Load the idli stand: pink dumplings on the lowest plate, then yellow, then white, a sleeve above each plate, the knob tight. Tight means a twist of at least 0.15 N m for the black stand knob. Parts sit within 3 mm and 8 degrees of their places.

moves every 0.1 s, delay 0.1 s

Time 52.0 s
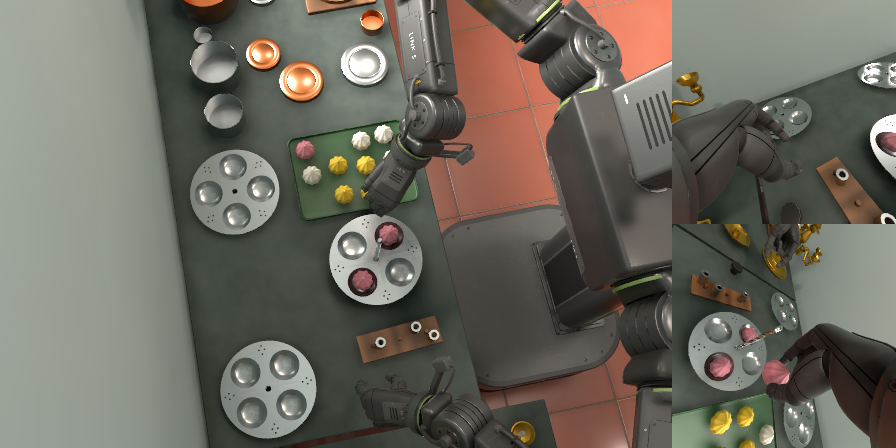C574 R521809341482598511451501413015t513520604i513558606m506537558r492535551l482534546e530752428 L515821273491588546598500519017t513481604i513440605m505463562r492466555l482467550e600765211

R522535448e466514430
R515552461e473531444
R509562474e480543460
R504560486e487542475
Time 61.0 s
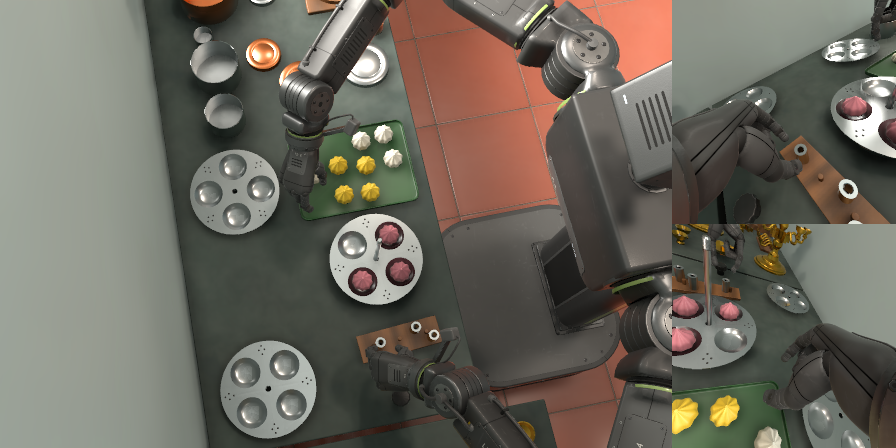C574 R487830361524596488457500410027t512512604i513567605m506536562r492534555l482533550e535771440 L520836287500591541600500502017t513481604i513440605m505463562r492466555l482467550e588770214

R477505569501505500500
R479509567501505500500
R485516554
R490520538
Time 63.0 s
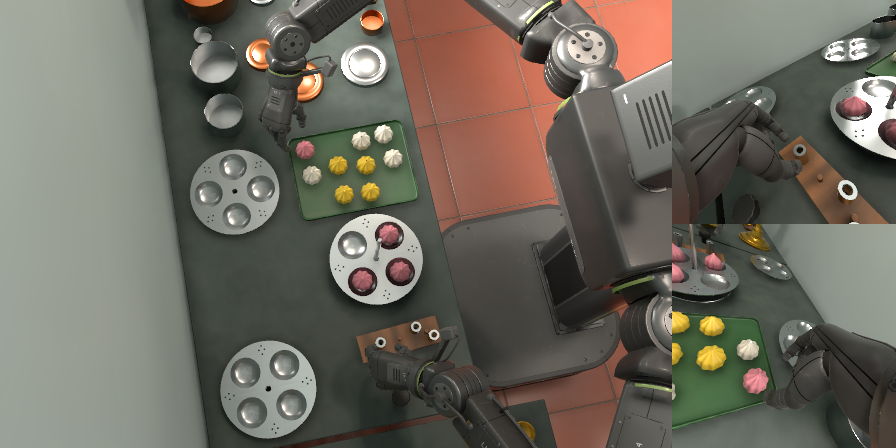C574 R480837386523597488452500412027t512512604i513567605m506536562r492534555l482533550e542776446 L520837288500591541600500502017t513481604i513440605m505463562r492466555l482467550e588770214

R513522493e502504501 L496525508500500501500t500497500i500503500
R508524496e499506498 L499519503t500495500i500505500
R505523497e497509496 L501511501i500505500
R503516499e496505496 Lt500496500i500506500
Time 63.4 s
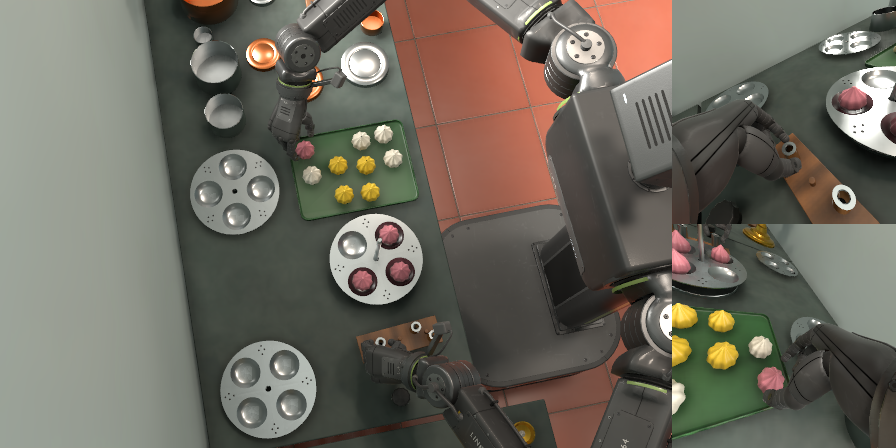C574 R483845384522597488452500412027t512512604i513567605m506536562r492534555l482533550e542778447 L518844290499591541600500502011t513477604i513444606m505463562r492466555l482467550e583775216

Re497504497 L501501500t500496500i500506500
Lt500496500i500506500
Rt500503500i500497500 Lt500496500
Rt500505500i500495500 Lt500496499i501505498m500500499r500500499l500500499
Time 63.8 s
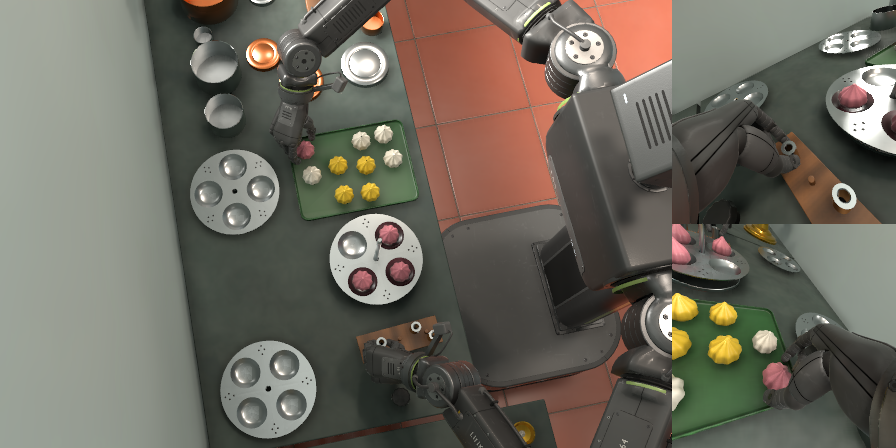C574 R483847384523597488452500412026t512512604i513566605m506536562r492534555l482533550e542779446 L518844290499591541600500502006t513475605i513448606m505463562r492466555l482467550e583775216

Rt500505500i500495500 Li501505498m500500498r500500498l500500498
Rt500504500i500495500 Lm500500497r500500497
Rt500504500i500495500 Ll501500498
Rt500504500i500495500 Lm500500497r500499498l501500498
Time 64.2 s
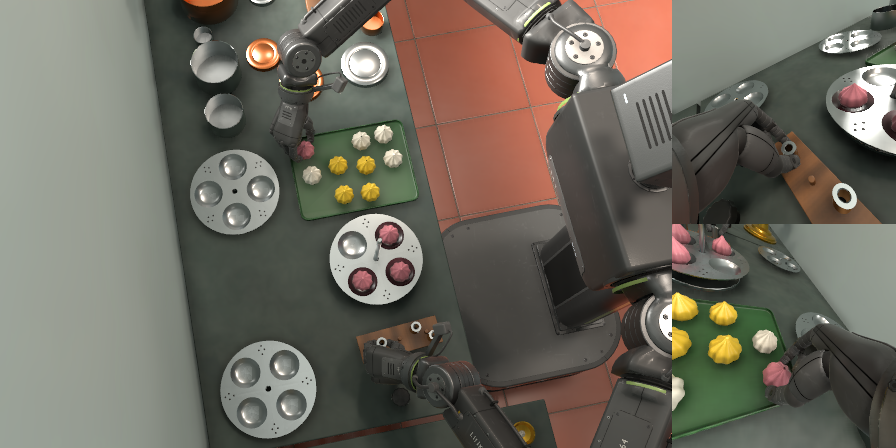C574 R483847384523597488452500412018t512517605i513560606m506536562r492534555l482533550e542779446 L518844290499591541600500502006t513475605i513449605m505463559r492466553l482467548e583775216

Rt500501500i500498500
Rt500504499i500496499m500500498r500500499l500500499
Rr500500498l500500498 L501497500
Rt501506499i501494499m500500497r500500497 L501487501
Rl500500498 L502473504e499483499
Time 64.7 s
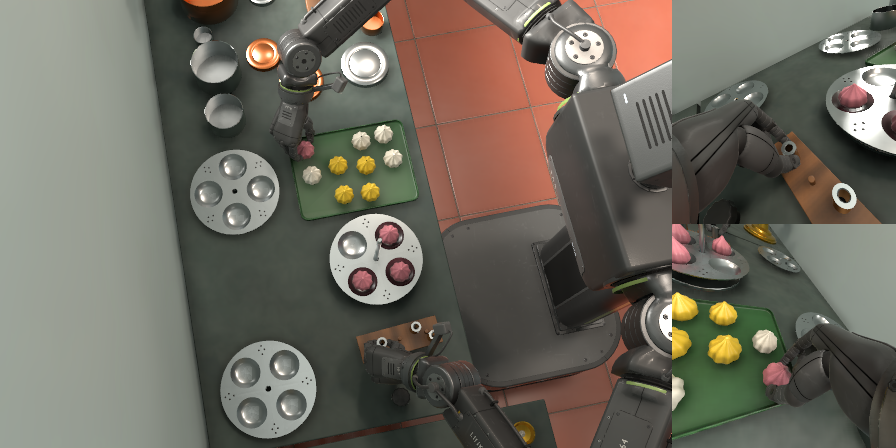C574 R483847384523597488452500412017t512518604i513559605m506536560r492534553l482533548e542779446 L518844290499591541600500502006t513475605i513449605m505463558r492465552l483467547e583775216

Rm500500498l500501498 L503454510
R501498500t500505499r500501499 L505440516
R502490498 L506431520
R504480494 L507428522e496460507
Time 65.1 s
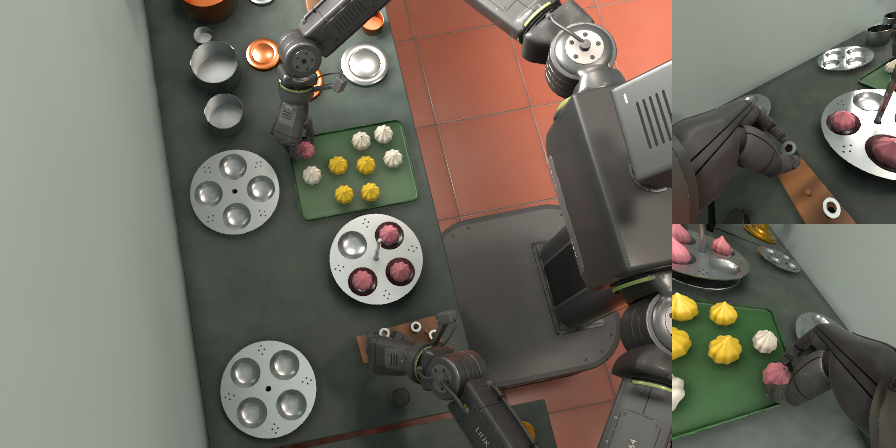C574 R483847384523597488452500412016t513519604i513558605m506536558r492534551l482534546e542778446 L519827294499591541600501502006t513475605i513449605m505463558r492465552l483467547e583766216

R511468483 L507426524
R518462471 L507430523
R524464458 L507448520
R528470450e493485495 L506469515
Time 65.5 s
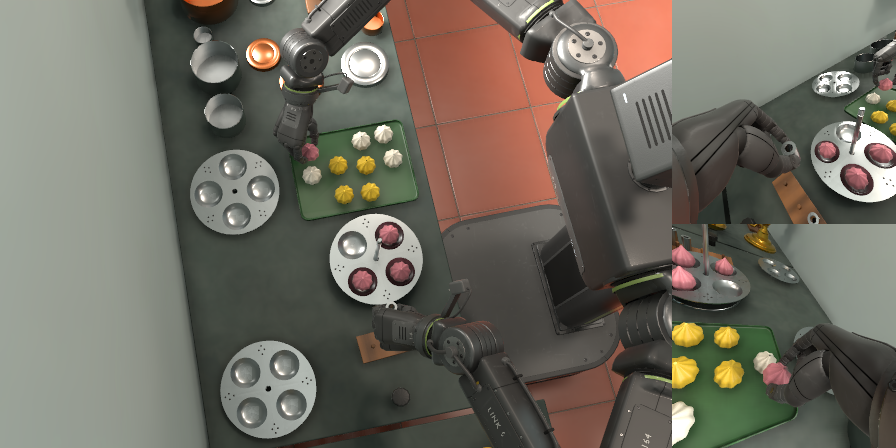C574 R488836377522597488452500412015t513519604i513558605m506536558r492535551l482534546e543774448 L521805302499591541600501502006t513475605i513449605m505463558r492465552l483467547e582753219

R529477444e487487489 L504487509
R529483441e482486482
R529489439
R528493438
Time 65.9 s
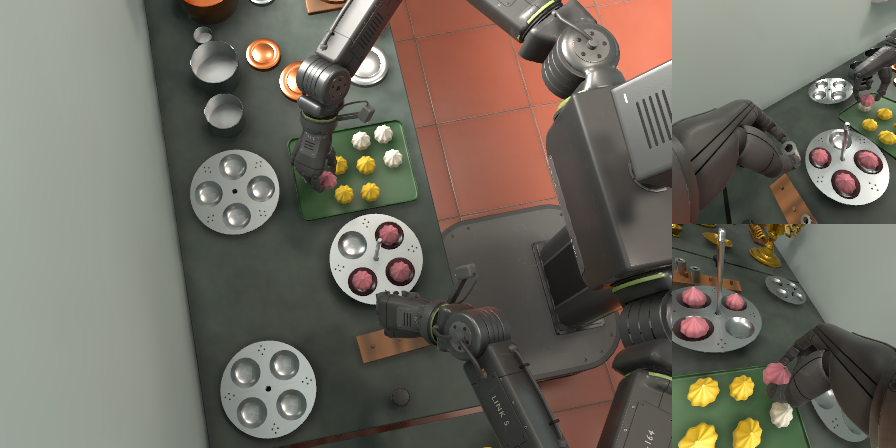C574 R496830358522597488452500412015t513519604i513558605m506536558r492535551l482534546e538770443 L522802304499591541600500502006t513475605i513449605m505463558r492465552l483467547e581751220

R527500438 L501499500
R525508441 Lt501495498i500503499r500500499l500499499
R520516454e476500466
R514520469
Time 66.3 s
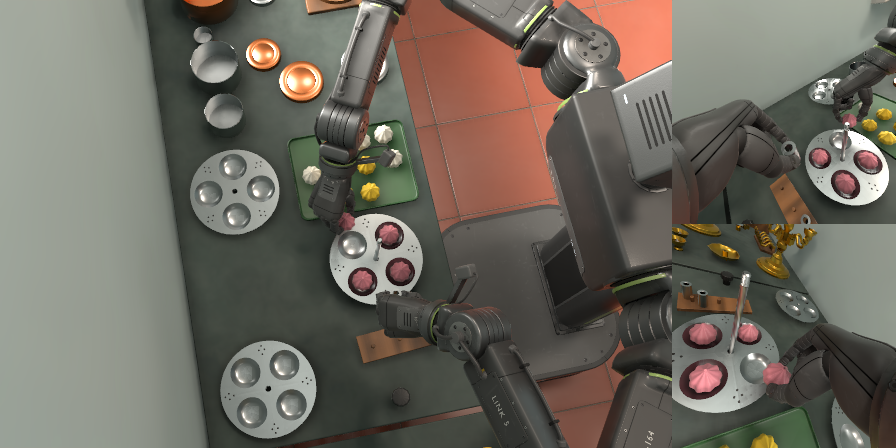C574 R504832339522597488452501412015t513519604i513558605m506536558r492535551l482534546e530769432 L522802304499591541600500502006t513474604i513449605m505463558r492465551l482466546e581751220

R508516484
hold
hold
hold
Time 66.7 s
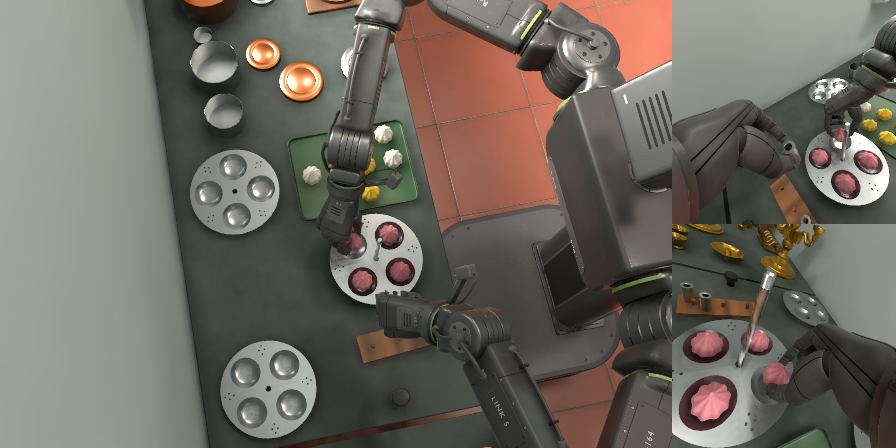C574 R506836335523597488452500412015t513519604i513558605m506536558r492535551l482534546e527769429 L522802304499591541600500502006t513474604i513448605m505463558r492465551l482466546e581751220

hold
R502504501498500501500 L499496508
R502509502 L498493517
R502513502498500501500 L495491532e471485523
R501514502t500503500i500497500m500500499 L492492544e460483533
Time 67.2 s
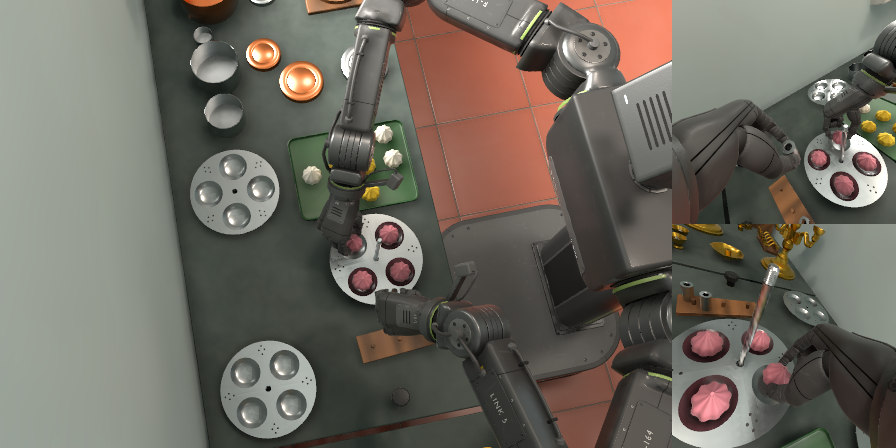C574 R506837335522597487452499412015t513519604i513558605m506536558r492535551l482534546e527770429 L521801306499591541600500502006t513474604i513448605m505463558r492465551l482466546e579750221

R501510501t500501500i500499500m500500499 L491496553e454484540
Rt500499500i500501500m500500501 L491500554e454489544
Rt500499500i500501500m500500501 L493507544
Rt500498500i500502500 L496511531
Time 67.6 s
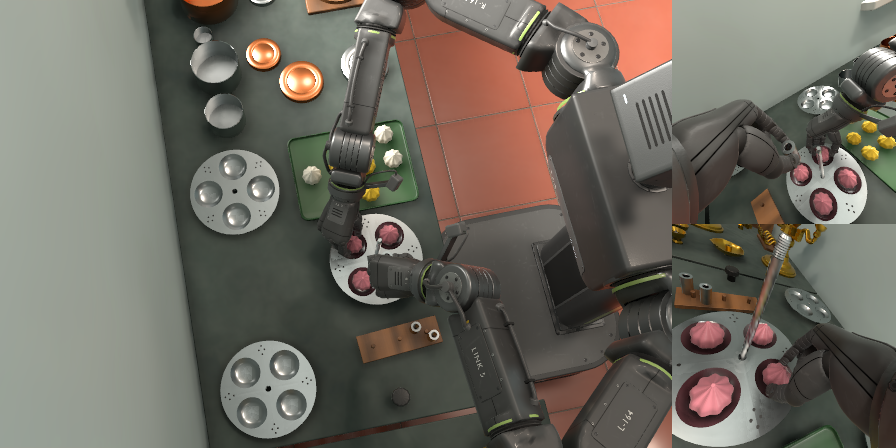C574 R506841336522597486452498412016t512518604i513559606m506536558r492535551l482534546e527773429 L518800323499591540600500502006t513474604i513448605m505463558r492465551l482466546e562745236

Rt500498500i500502500 L498510517
Rt500498500 Lt500497500i501505499
Rt500499500i500502500m500500501r500500501l500500501
Rm500500502r500500502
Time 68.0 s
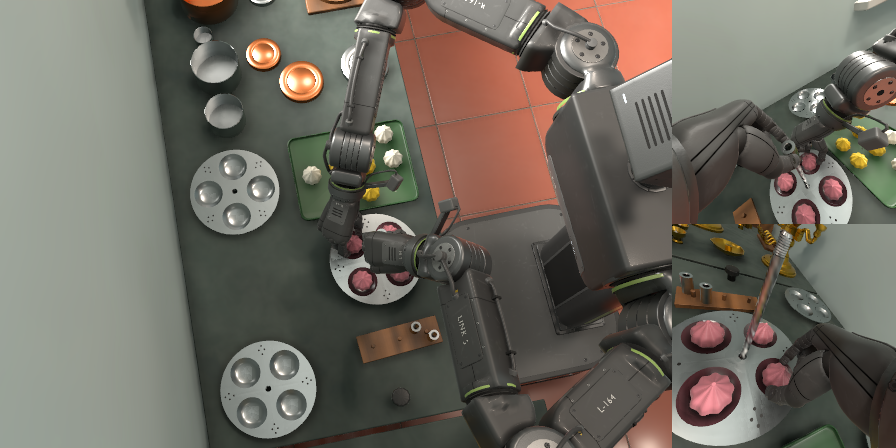C574 R506841336522597486452498412019t512516604i513561606m506536558r492535551l482534546e527773429 L517803329499591541600500502006t513475604i513449606m505463558r492465551l482466546e558746239

Rm500500503r500499503l500500501
R501498500l500500501
R501491501500501500500r500500502l500499503
R500481504500503500500t500498500i500502499m499500501
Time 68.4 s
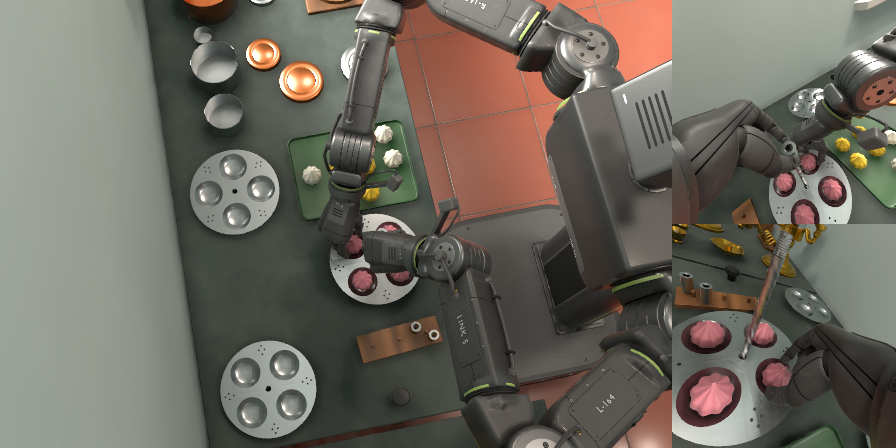C574 R506841336522597486452498412020t512516604i513562606m506536561r492534554l482534548e528772429 L517803329499591541600500502006t513475605i513449606m505463558r492465551l482466546e558746239

R497469511500508500500t500492500i500508499
R493459520500514500500t500487500i499513500e515479521
R490455528501519499500t501484500i500516500
R489455534501521499500t500483500i500516500
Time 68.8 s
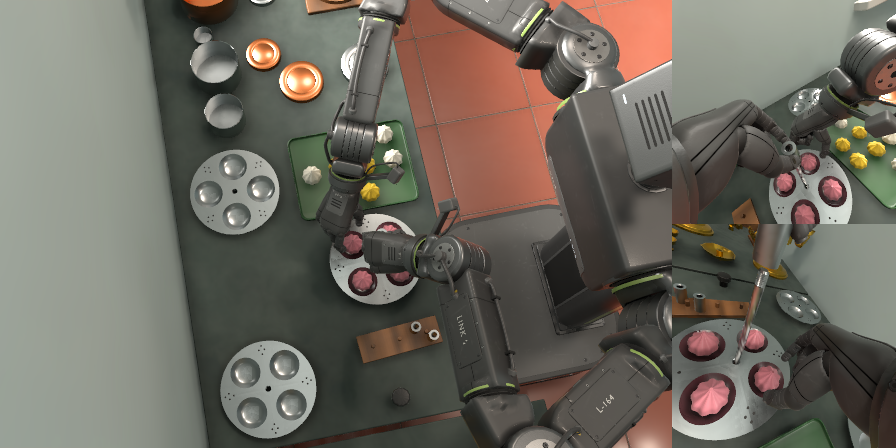C574 R504831340520597484443498418035t512507605i512573605m505536562r492534555l482533550e532767436 L517803329499591541600500502006t513475605i513449606m505463558r492465551l482466546e558746239

R487459539501522499500
R484464541501520499500
R484474537501515499500
R485484530
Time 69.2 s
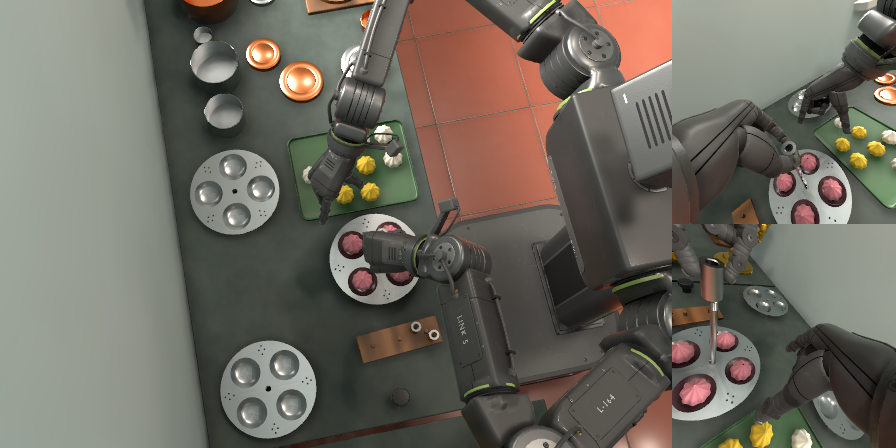C574 R499819352517596480426499433055t512493604i513586605m505536562r492534555l482533550e541763445 L517803329499591541600500502006t513475605i513449606m505463558r492465551l482466546e558746239

R489492519501504500500
hold
hold
hold
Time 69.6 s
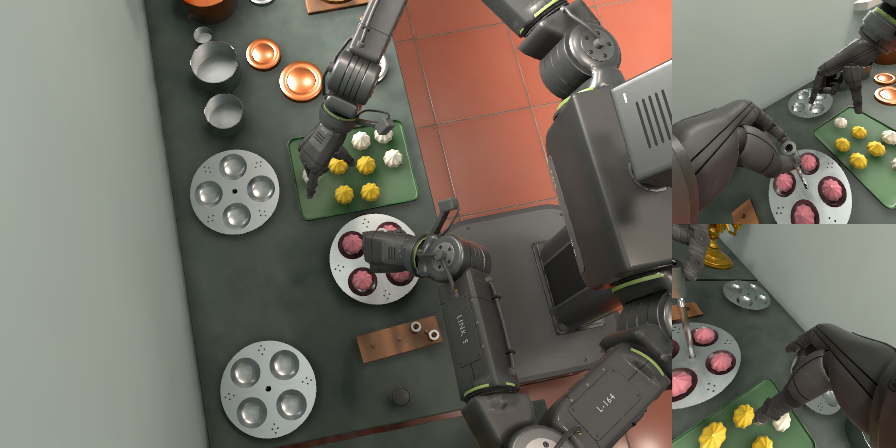C574 R496816358516597480422500437056t512492604i513585605m505536562r492534555l482533550e543763447 L517803329499591541600500502006t513475605i513449606m505463558r492465551l482466546e558746239

hold
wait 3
Lt501495499i500503499
hold
hold
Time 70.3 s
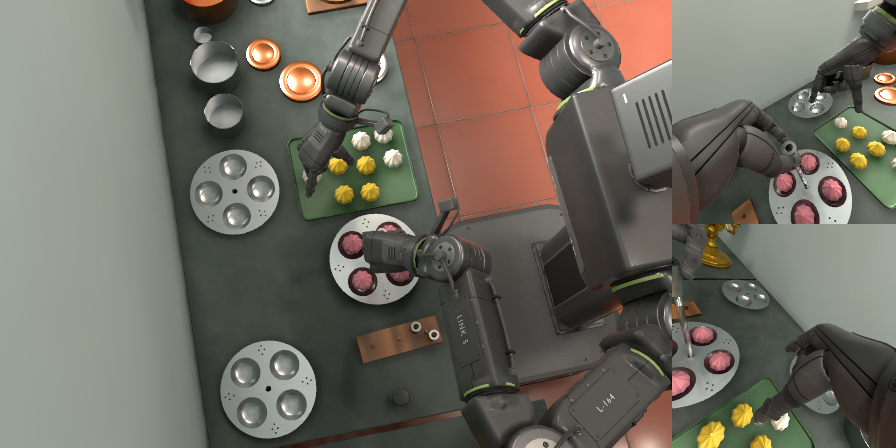C574 R496816358516597480422500437056t512492604i513585605m505536562r492534555l482533550e543763447 L517803329499591541600500502006t513475605i513449606m505463558r492465551l482466546e558746239

L501502499
L500506498
L500508498
L501509498
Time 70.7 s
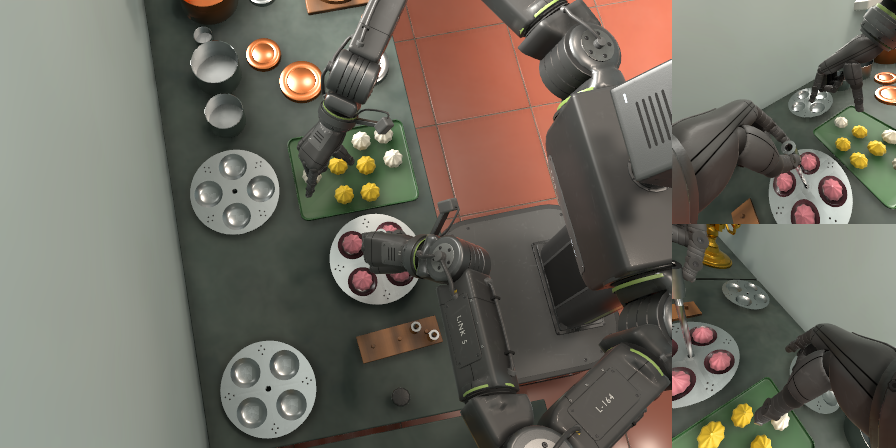C574 R496816358516597480422500437056t512492604i513585605m505536562r492534555l482533550e543763447 L516804329499591541600500502006t513474604i513449606m505463558r492465551l482466546e558747239

L501506499
hold
hold
hold
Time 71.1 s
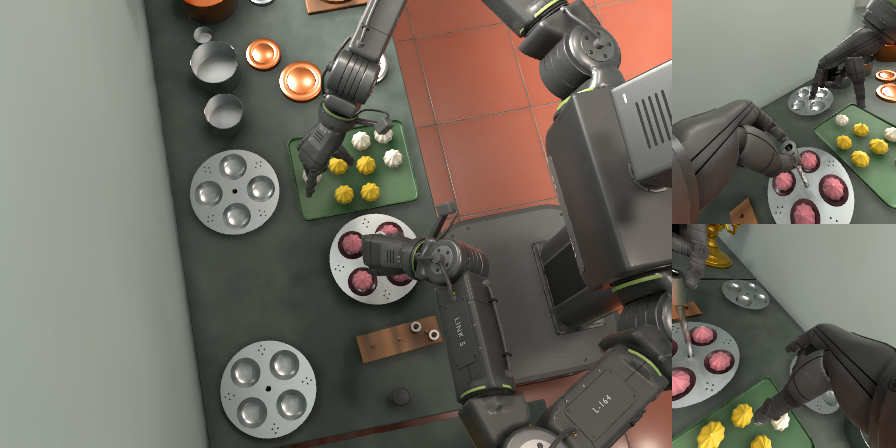C574 R496816358516597480422500437056t512492604i513585605m505536562r492534555l482533550e543763447 L516806328499591541600500502006t513474604i513449606m505463558r492465551l482466546e558748239

R498492494 L501510500
R494487486500501500500 L501521500
R485491470499501500500e476489474 L501534499e491522502
R477499456499502500500 L501543499e490527502
R471509446499503500500 L502548499
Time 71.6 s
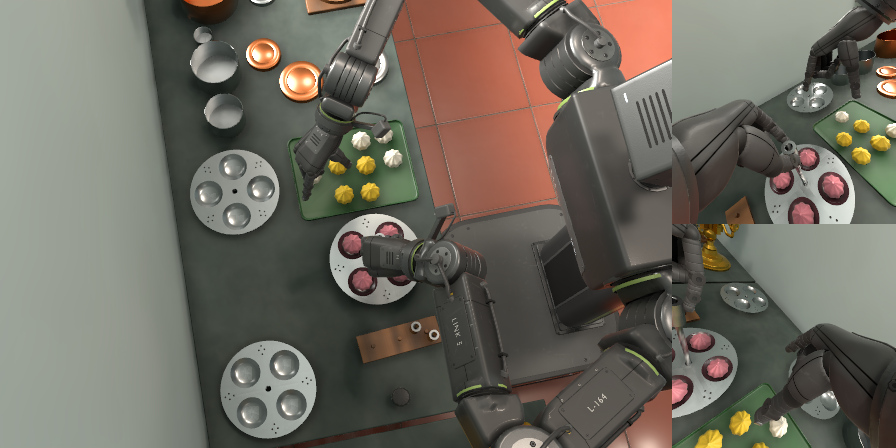C574 R493813353516596479422500438056t512492604i513585605m505536562r492534555l482533550e537761441 L516813329499591541600500502006t513474604i513449606m505463558r492465551l482466546e555754240

R470515442499504499500 L502550499
R470519441499504500500 L502548499t499496499i501504499
R470521441498504500500 L502544500e493532505
R470522441498504500500 L502535500e495526505
